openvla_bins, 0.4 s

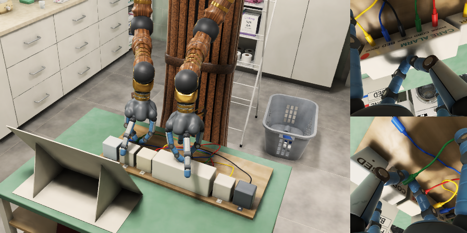R -144 91 1541, -11 89 44, 90 28 -34, 6, tips 0 -13 178, 116 0 177, -2 13 178, -116 0 177. L 31 147 1389, -3 93 36, 100 -1 9, 0, tips 0 7 179, 129 0 171, 0 -7 179, -115 0 177. Camera 1854, 5 -84 -55

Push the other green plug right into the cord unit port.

127 141 133 127 127 127 0 128 127 130 127 128 129 128 130 130 128 128 128 128 128 128 128 128 128 0 128 128 128 128 128 128 128 128 128 128 128 128
